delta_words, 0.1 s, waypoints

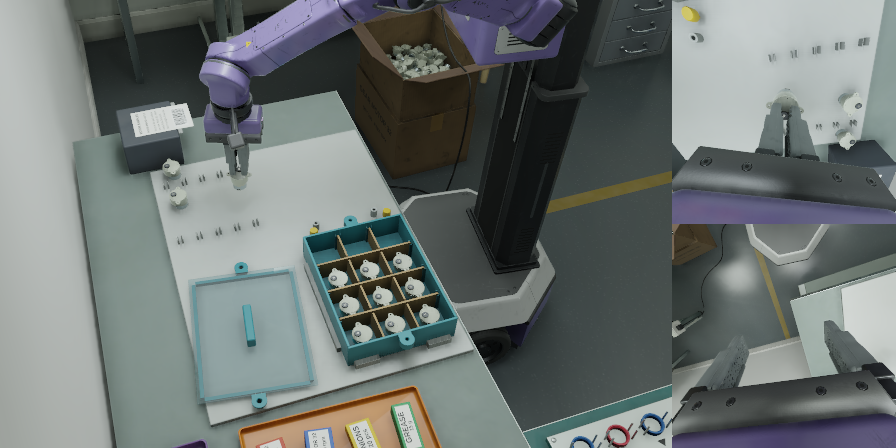R 32 762 1396, 0 100 0, 20 0 -98, 94. L -165 924 1003, 0 100 0, -100 0 2, 10. Base. Camera 1036, 1 73 68, 100 -1 0

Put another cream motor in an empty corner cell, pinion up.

R right 1 L right 21 up 1 near 20 ccw 14 close 9 B500500500
